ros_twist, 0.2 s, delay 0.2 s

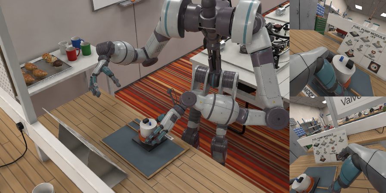R 452 -423 207, 34 68 -65, 89 -45 0, 103, tips 21 -4 153, 30 120 154, 6 119 154. L 545 -138 65, 28 -74 -62, -94 -35 0, 105, tips 22 5 153, 30 -125 155, 6 -117 155. Camera 1674 485 1175, -72 -40 -57, -45 89 -7

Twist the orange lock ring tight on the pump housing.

right_twist: {linear: {x: 0.000, y: 0.000, z: 0.000}, angular: {x: 0.00, y: 0.00, z: 0.00}}
right_gripper: {position: 0.103}
right_thumb: {thumb_x: 0.000, thumb_y: 0.000, thumb_z: 0.000}
right_index: {index_x: 0.000, index_y: 0.000, index_z: 0.000}
right_middle: {middle_x: 0.000, middle_y: 0.000, middle_z: 0.000}
left_twist: {linear: {x: 0.005, y: 0.000, z: 0.003}, angular: {x: 0.01, y: 0.02, z: -1.05}}
left_gripper: {position: 0.090}
left_thumb: {thumb_x: 0.000, thumb_y: 0.000, thumb_z: 0.000}
left_index: {index_x: 0.000, index_y: 0.000, index_z: 0.000}
left_middle: {middle_x: 0.000, middle_y: 0.000, middle_z: 0.000}
